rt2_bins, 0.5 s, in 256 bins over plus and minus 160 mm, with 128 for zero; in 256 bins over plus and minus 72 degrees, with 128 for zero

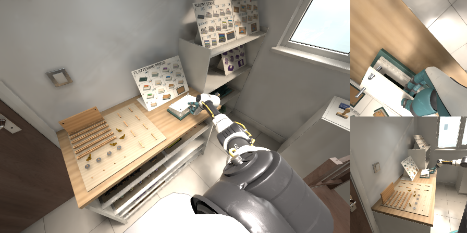R 543 -604 65, 97 9 -21, -20 -4 -98, 2, tips 15 37 125, 23 55 125, 7 54 125, -10 43 56, -22 42 51. Base. Head -40 46. Camera 54 -58 707, 53 -44 -72, -64 -77 0

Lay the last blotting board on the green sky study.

0 128 128 125 127 158 127 220 128 126 127 129 131 128 127 134 128 128 126 134 128 127 133 128 128 128 128 128
